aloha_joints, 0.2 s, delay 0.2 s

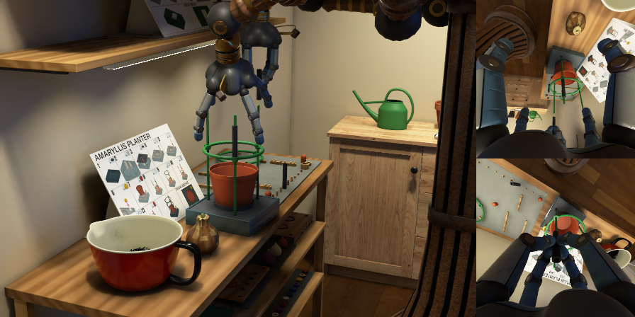R joints -2 93 -83 96 93 -96 18, 508 233 440, 0 0 -100, 16 99 0, 9, tips 0 -14 178, 15 0 178, 0 15 179, -14 0 179. L joints 107 119 -110 119 136 -54 -130, 404 561 399, 13 -37 -92, 46 85 -28, 195, tips 0 110 179, 110 0 179, 0 -110 179, -110 0 179. Torso joints 494. Base. Camera -415 1949 775, 48 -83 -29, -86 -50 0
[1.874, 2.086, -1.927, 2.083, 2.372, -0.944, -2.261, 1.00, 0.000, 0.110, 0.179, 0.110, 0.000, 0.179, 0.000, -0.110, 0.179, -0.110, 0.000, 0.179, -0.037, 1.619, -1.455, 1.684, 1.624, -1.678, 0.318, 0.05, 0.000, -0.014, 0.178, 0.015, 0.000, 0.178, 0.000, 0.015, 0.179, -0.014, 0.000, 0.179, 0.494, 0.000, 0.000, 0.000]

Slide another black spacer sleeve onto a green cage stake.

[1.873, 2.084, -1.929, 2.084, 2.370, -0.941, -2.260, 1.00, 0.000, 0.109, 0.179, 0.110, 0.000, 0.179, 0.000, -0.109, 0.179, -0.110, 0.000, 0.179, -0.028, 1.595, -1.479, 1.692, 1.603, -1.638, 0.314, 0.00, 0.000, 0.000, 0.170, -0.006, 0.000, 0.165, 0.000, -0.006, 0.165, 0.008, 0.000, 0.165, 0.495, 0.000, 0.000, 0.000]
